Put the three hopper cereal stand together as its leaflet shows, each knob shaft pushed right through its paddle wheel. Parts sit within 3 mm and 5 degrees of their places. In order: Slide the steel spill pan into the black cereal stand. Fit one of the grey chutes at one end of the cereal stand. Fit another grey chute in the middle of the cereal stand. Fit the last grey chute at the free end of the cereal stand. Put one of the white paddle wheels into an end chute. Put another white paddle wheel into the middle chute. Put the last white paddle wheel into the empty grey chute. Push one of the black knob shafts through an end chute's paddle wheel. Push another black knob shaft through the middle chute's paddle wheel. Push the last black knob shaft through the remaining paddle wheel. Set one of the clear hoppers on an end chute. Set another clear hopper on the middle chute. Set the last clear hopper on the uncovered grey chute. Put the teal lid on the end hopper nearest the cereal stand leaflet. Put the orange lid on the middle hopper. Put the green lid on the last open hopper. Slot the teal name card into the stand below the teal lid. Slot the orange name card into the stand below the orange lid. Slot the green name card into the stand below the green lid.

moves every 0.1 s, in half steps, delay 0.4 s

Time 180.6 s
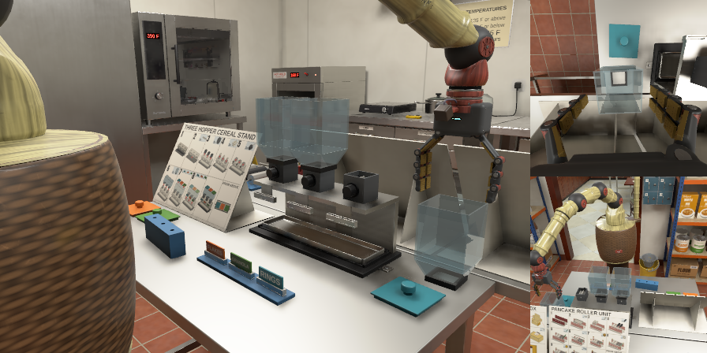C513 R593560451499600500430500572119e504444418

R496528501
R496524501
R496514499
R494506498
hold
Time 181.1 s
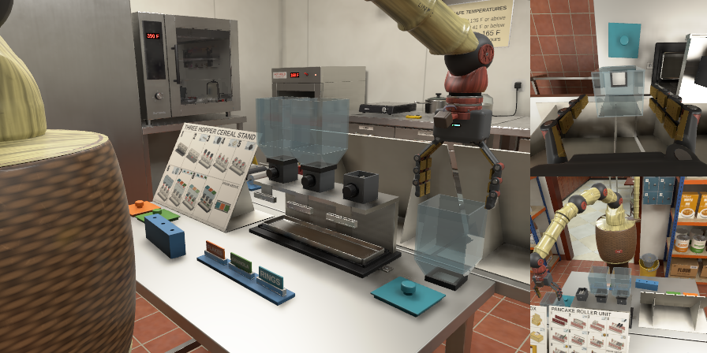C513 R593564451498600499430499572119e505447418

hold
R498494499500498500476
hold
hold
hold
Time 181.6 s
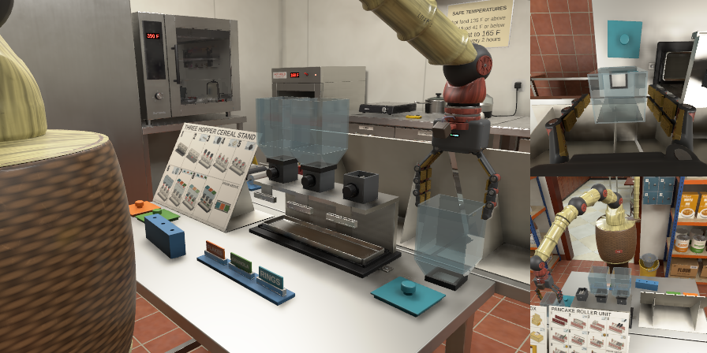C513 R593567452499600499430499572113e505450419

hold
hold
hold
hold
hold
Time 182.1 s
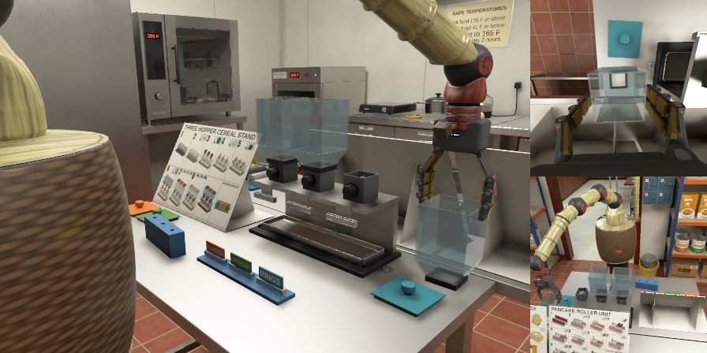C513 R593567452498600499430499571099e506450419

hold
R494494498
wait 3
R496484501
R496468501
R490444505501502498500
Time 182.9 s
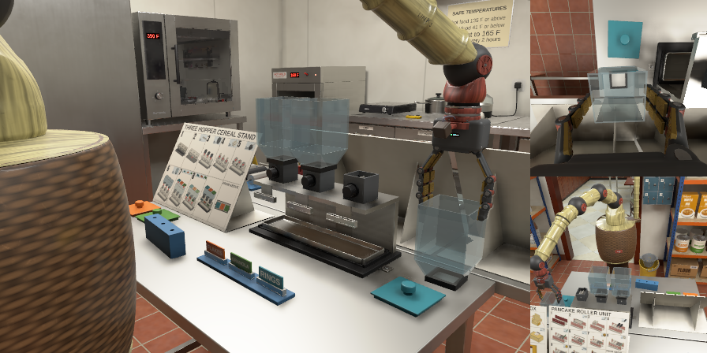C513 R593567451498600499430499571099e505449419

R478422509503502499500
R465406516
R458398519502502501500
R454396524502502501500
R452398524
R452398524504502501500
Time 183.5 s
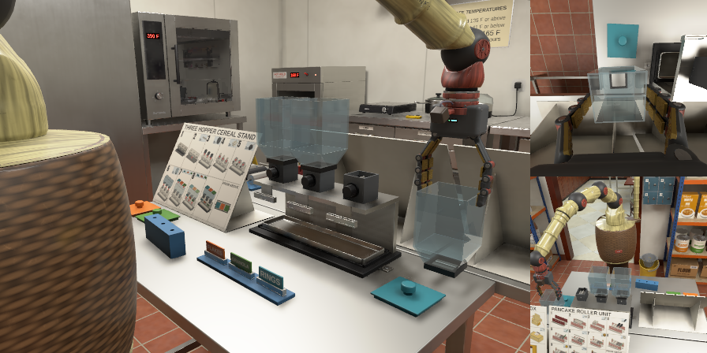C513 R591558453499600500430499572099e503441419

R452396524
R452396524
R449400525501502503500
R441418531504502501500
R428438537506502502500
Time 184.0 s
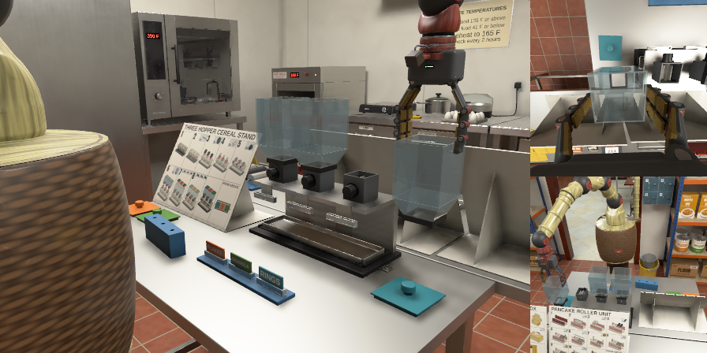C513 R580533459500600503432498573099e492419418

R416464543506502502500
R415482545506502502500
R431496536
R457500521504500501500
R480498508
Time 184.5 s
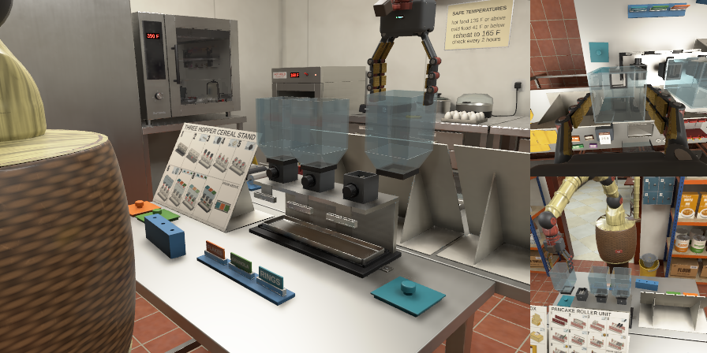C513 R566512466500600506433496574099e478402418

Re504518506
hold
hold
R494496500
R496498501
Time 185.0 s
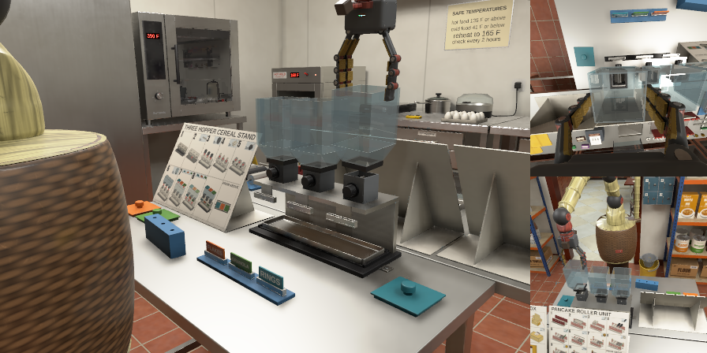C513 R552510474500600509434493574099e470396419

R497502501
R497504501500498500500
R498508499
R496508499
R496506499
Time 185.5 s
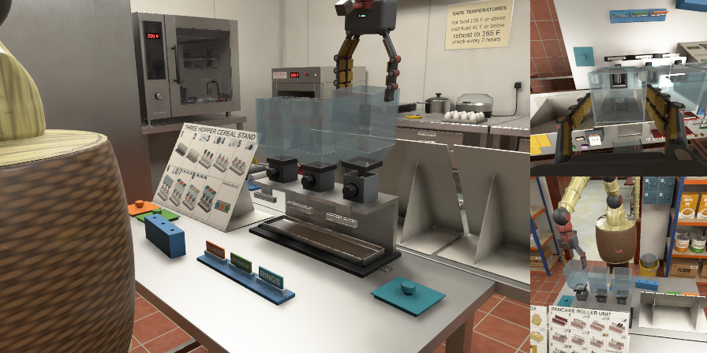C513 R552511474499600509434493574099e470397419

R496506499
R496506501
R497504503
R497498508
R497496509
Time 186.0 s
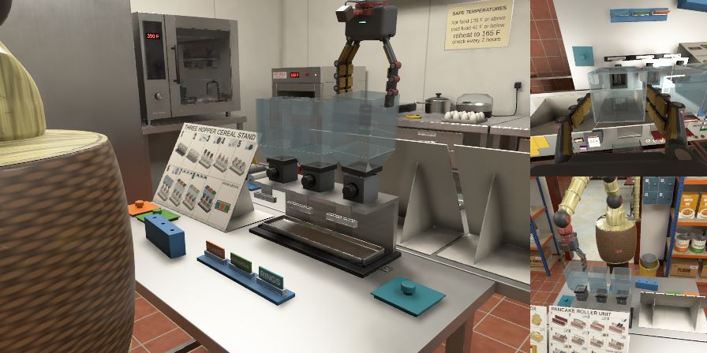C513 R553514474499600509433493574099e471398420

R497496509497500501500
R499496510496500501500
R498496512496500501500
R496498511496500499500
R496498511496500499500
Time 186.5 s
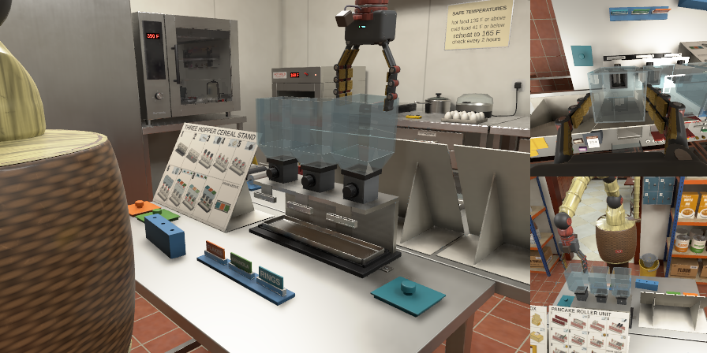C513 R552515476499600509433493574099e471399421

R499496510494500500500
R499498510494500500500
R499500504
R496502499
R496500494
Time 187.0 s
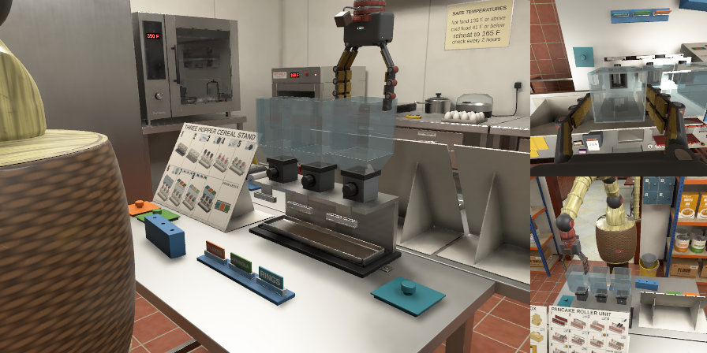C513 R553516479498600503433497574099e473402424

R496498494
R496498494500502500500
hold
hold
R496498499500498500510
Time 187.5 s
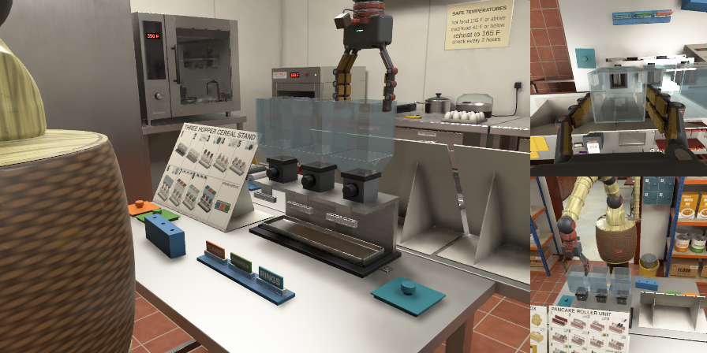C513 R553517479498600500433499574099e474403426

R496498499
R496498499500500500500
hold
hold
hold
